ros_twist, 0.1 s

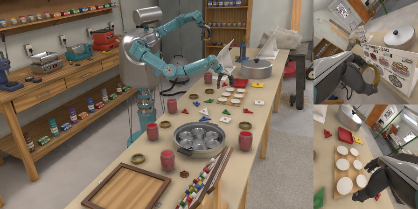R 673 -237 135, 0 0 -100, 87 50 0, 80, tips 15 -1 125, 24 95 126, 6 94 125. L 499 319 348, 0 0 -100, -57 -82 0, 65, tips 15 -6 125, 24 -86 125, 7 -87 125. Base. Camera 668 -1906 818, -26 86 -44, 97 25 -8

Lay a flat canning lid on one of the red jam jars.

right_twist: {linear: {x: -0.012, y: -0.007, z: -0.143}, angular: {x: 0.00, y: 0.00, z: 0.00}}
right_gripper: {position: 0.080}
right_thumb: {thumb_x: 0.000, thumb_y: 0.000, thumb_z: 0.000}
right_index: {index_x: 0.000, index_y: 0.000, index_z: 0.000}
right_middle: {middle_x: 0.000, middle_y: 0.000, middle_z: 0.000}
left_twist: {linear: {x: 0.000, y: 0.000, z: 0.000}, angular: {x: 0.00, y: 0.00, z: 0.00}}
left_gripper: {position: 0.051}
left_thumb: {thumb_x: 0.000, thumb_y: 0.000, thumb_z: 0.000}
left_index: {index_x: 0.000, index_y: 0.000, index_z: 0.000}
left_middle: {middle_x: 0.000, middle_y: 0.000, middle_z: 0.000}
cmd_vel: {linear: {x: 0.000, y: 0.000}, angular: {z: 0.00}}
